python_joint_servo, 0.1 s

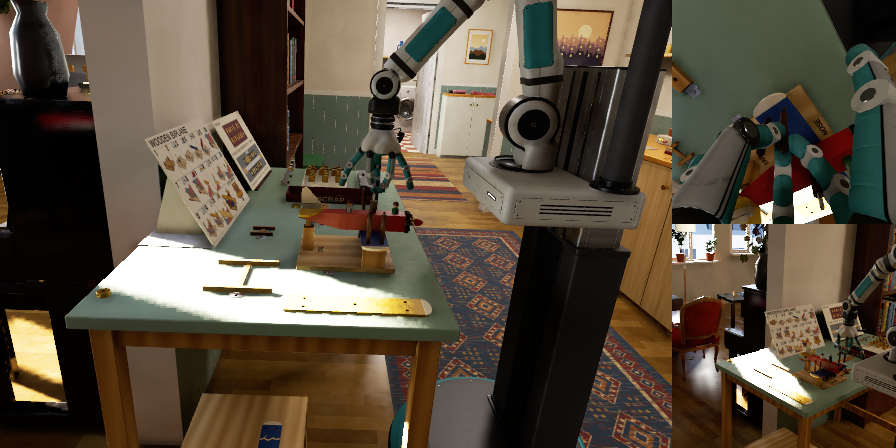R joints 11 1 139 0 39 -100, 394 -62 150, 1 0 -100, 1 100 0, 6, tips 0 -11 146, 89 -29 145, 6 9 146, -7 8 147, -89 -29 145. Torso joints 709. Base. Camera 514 1087 455, -1 -94 -34, -100 0 4
arm.servo_j([0.187, 0.024, 2.423, 0.002, 0.681, -1.752])
arm.gripper.move(0.006)
arm.move_thumb(0.000, -0.011, 0.146)
arm.move_index(0.089, -0.029, 0.145)
arm.move_middle(0.006, 0.009, 0.146)
arm.move_ring(-0.007, 0.008, 0.147)
arm.move_little(-0.089, -0.029, 0.145)
torso.move(0.709)
base.move(0.000, 0.000, 0.000)

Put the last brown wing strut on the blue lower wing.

arm.servo_j([0.200, 0.032, 2.423, 0.028, 0.677, -1.785])
arm.gripper.move(0.000)
arm.move_thumb(0.000, -0.005, 0.143)
arm.move_middle(0.003, 0.003, 0.144)
arm.move_ring(-0.004, 0.003, 0.144)
